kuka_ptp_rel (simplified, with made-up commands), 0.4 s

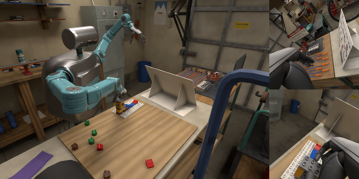R joints 108 46 -104 131 92 -41 26, 337 -43 121, -25 12 -96, 44 90 0, 17, tips 19 24 107, 18 67 109, 6 45 63. L joints 40 108 12 99 109 -94 12, 347 478 407, 0 0 -100, -100 0 0, 96, tips 15 12 123, 21 -106 124, 4 -106 125. Torso joints 295. Base. Camera 638 -896 657, -20 87 -45, 97 22 1

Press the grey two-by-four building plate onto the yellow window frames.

R: GRIP(25.7)
R: SET_thumb({thumb_x -0.8, thumb_y -4.5, thumb_z 0.0})
R: SET_index({index_x -1.1, index_y 6.6, index_z -0.4})
R: SET_middle({middle_x 0.0, middle_y -1.1, middle_z 5.0})
